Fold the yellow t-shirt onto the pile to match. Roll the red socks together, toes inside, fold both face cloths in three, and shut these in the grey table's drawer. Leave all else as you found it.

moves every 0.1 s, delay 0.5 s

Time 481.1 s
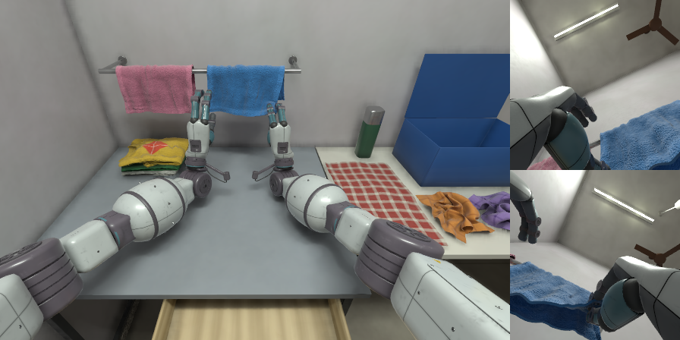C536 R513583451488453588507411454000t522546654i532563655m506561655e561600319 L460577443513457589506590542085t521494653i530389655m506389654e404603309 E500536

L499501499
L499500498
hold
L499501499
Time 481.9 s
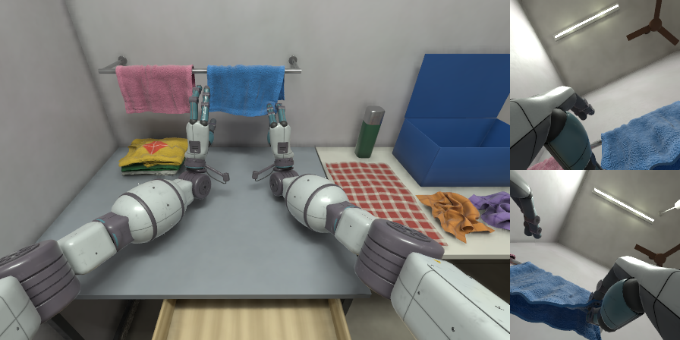C536 R513583451488453588507411454000t522546654i532563655m506561655e561600319 L460578442513457589506590543119t521514652i530370654m505370654e404603308 E500536

L499500498501500500500
L499501498
hold
L500501499501500500500
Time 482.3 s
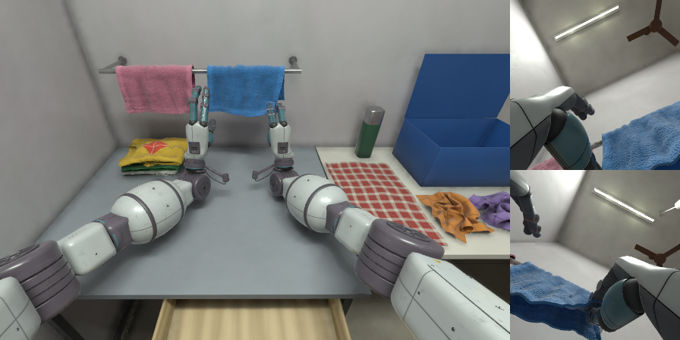C536 R513583451488453588507411454000t522546654i532563655m506561655e561600319 L459578442513456589506590543119t521514652i530370654m505370654e404604308 E500536

hold
L499501498501500499500
hold
L499502498501500500500
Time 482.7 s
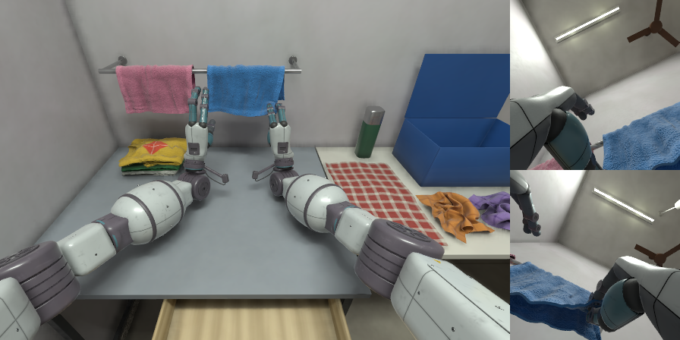C536 R513583451488453588507412454000t522546654i532563655m506561655e561600319 L459578441513456589506590544119t521514652i530370654m505370654e404604308 E500536

hold
L500501499501500500500
L500501498
L500501498502500500500
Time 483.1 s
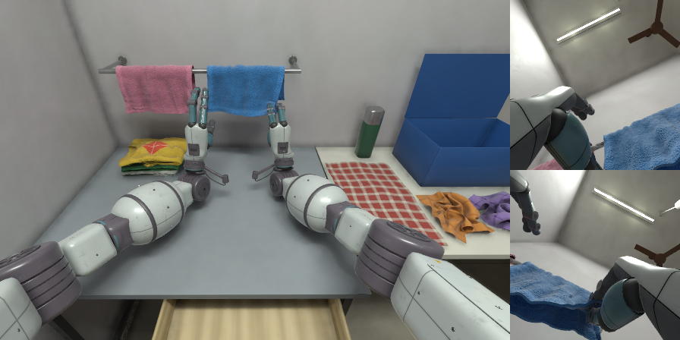C536 R513583451488453588507412454000t522546654i532563655m506561655e561600319 L459578441512454588507589545119t521514652i530370654m505370654e404604308 E500536

L499501498
L499501499
L499502499501500499500e501498501
L499501498
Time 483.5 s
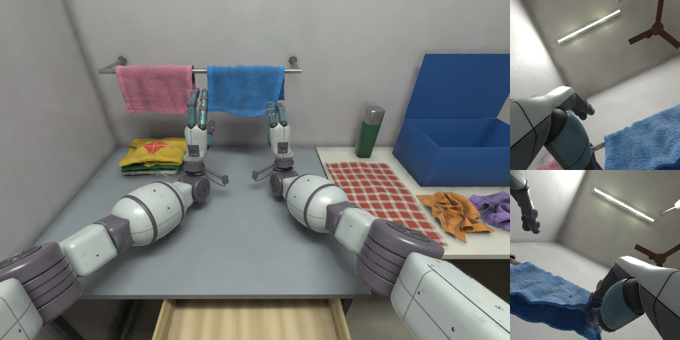C536 R513583451488453588507411454000t522546654i532563655m506561655e561600319 L458579440513453588507588546119t521514652i530370654m505370654e404604308 E500536

L500501498502500500500
L500502499
L500502504
L499500510
